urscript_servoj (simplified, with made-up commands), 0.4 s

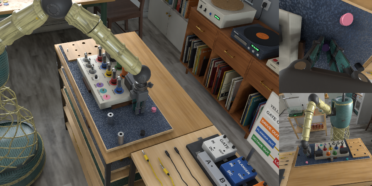R joints 133 21 -14 86 -5 -43 -25, 782 -547 37, 1 0 -100, 6 -100 1, 20. Torso joints 597. Base. Camera 305 -1494 1096, 33 67 -67, 92 -38 8
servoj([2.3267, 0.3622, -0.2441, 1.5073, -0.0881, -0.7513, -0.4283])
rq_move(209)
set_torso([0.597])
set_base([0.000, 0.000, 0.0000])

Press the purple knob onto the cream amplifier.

servoj([2.3544, 0.3567, -0.2516, 1.5182, -0.0901, -0.7664, -0.4271])
rq_move(235)
set_base([0.000, 0.000, -0.0001])
